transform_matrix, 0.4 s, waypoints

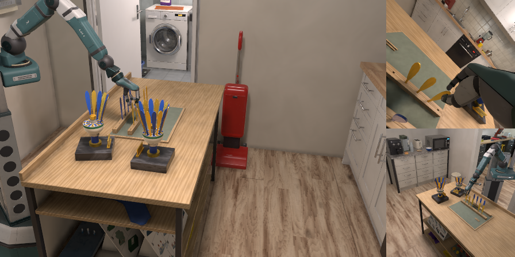R 454 -460 155, 0 -5 -100, 67 -74 4, 6, tips 15 32 125, 16 62 126, 7 44 75. Base. Camera -400 -1989 882, 57 69 -45, 78 -62 3
matrix: 0.743 0.670 -0.004 0.454 0.669 -0.742 -0.051 -0.460 -0.037 0.035 -0.999 0.155; gripper: 0.006; thumb: 0.015 0.032 0.125; index: 0.016 0.062 0.126; middle: 0.007 0.044 0.075
base: 0.000 0.000 0.000

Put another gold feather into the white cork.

matrix: 0.743 0.670 -0.003 0.454 0.669 -0.742 -0.051 -0.460 -0.037 0.036 -0.999 0.151; gripper: 0.001; thumb: 0.015 0.037 0.125; index: 0.017 0.056 0.126
